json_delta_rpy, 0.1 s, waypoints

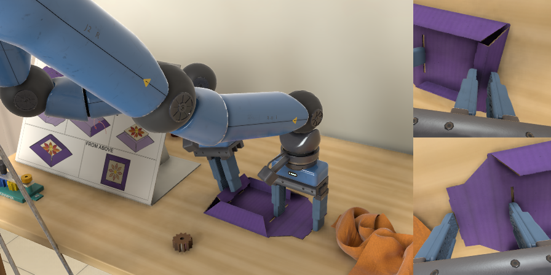R 566 -11 12, -1 2 -100, -56 83 2, 74. L 476 122 32, 16 -23 -96, -54 79 -28, 18. Base. Camera 131 -884 710, 25 84 -47, 94 -32 -7

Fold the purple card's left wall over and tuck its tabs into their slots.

{"right": {"position": {"x": -1.5, "y": -0.1, "z": -5.8}, "rotation": {"roll": 0.1, "pitch": 0.1, "yaw": -0.1}, "grip": 0.80}, "left": {"position": {"x": 0.6, "y": 0.4, "z": -0.9}, "rotation": {"roll": 0.1, "pitch": 0.1, "yaw": -0.1}, "grip": 0.15}, "base": {"forward": 0.3, "left": 0.2, "turn_left": 0.0}}
